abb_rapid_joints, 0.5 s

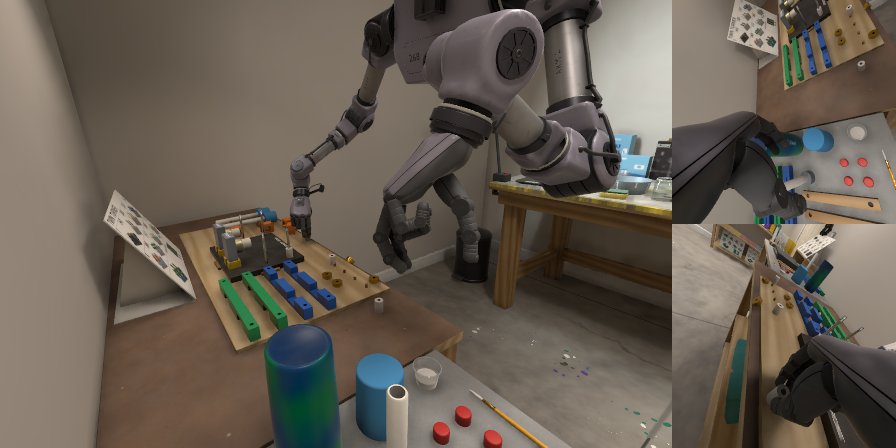R joints -26 46 84 92 -52 -91, 230 -458 44, 0 0 -100, 50 87 0, 13, tips 15 33 124, 22 61 125, 5 61 125, -11 40 65, -27 38 59. L joints 9 20 119 31 -103 -49, 450 343 298, 4 38 -93, -52 80 30, 65, tips 15 -7 125, 24 -86 125, 5 -87 125, -11 -40 66, -27 -37 60. Torso joints 796. Base. Camera 732 585 466, -49 -81 -32, -84 53 -5
T_ROB_R: MoveAbsJ [-25.9,45.5,84.0,92.0,-51.7,-90.7], vmax, fine, tool0;
T_ROB_R: g_MoveTo 13.5;
T_ROB_R: Set_thumb [15.4,32.6,124.3];
T_ROB_R: Set_index [21.7,61.3,125.0];
T_ROB_R: Set_middle [5.0,60.9,125.1];
T_ROB_R: Set_ring [-11.3,40.4,65.1];
T_ROB_R: Set_little [-27.1,37.9,58.9];
T_ROB_L: MoveAbsJ [8.6,20.2,118.7,31.0,-102.8,-49.2], vmax, fine, tool0;
T_ROB_L: g_MoveTo 64.7;
T_ROB_L: Set_thumb [15.1,-7.1,124.6];
T_ROB_L: Set_index [24.1,-86.5,125.3];
T_ROB_L: Set_middle [5.0,-87.3,125.1];
T_ROB_L: Set_ring [-11.3,-40.3,66.0];
T_ROB_L: Set_little [-27.0,-37.5,59.6];
Set_torso [796.0];
Set_base [0.0,0.0,0.0];

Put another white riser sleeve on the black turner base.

T_ROB_R: MoveAbsJ [-41.2,65.5,100.4,103.9,-32.0,-74.3], vmax, fine, tool0;
T_ROB_R: g_MoveTo 0.6;
T_ROB_R: Set_thumb [18.4,61.5,111.8];
T_ROB_R: Set_index [20.7,45.7,118.9];
T_ROB_R: Set_middle [5.0,45.8,118.0];
T_ROB_R: Set_ring [-11.4,40.4,59.3];
T_ROB_R: Set_little [-27.1,37.9,54.8];
T_ROB_L: MoveAbsJ [8.6,20.2,118.6,31.0,-102.8,-49.2], vmax, fine, tool0;
T_ROB_L: g_MoveTo 64.8;
T_ROB_L: Set_thumb [15.3,-7.1,124.5];
T_ROB_L: Set_index [24.5,-86.3,125.6];
T_ROB_L: Set_middle [5.0,-87.8,125.2];
T_ROB_L: Set_ring [-11.3,-40.3,65.3];
T_ROB_L: Set_little [-27.1,-37.2,59.8];
Set_base [0.2,-0.2,0.0];
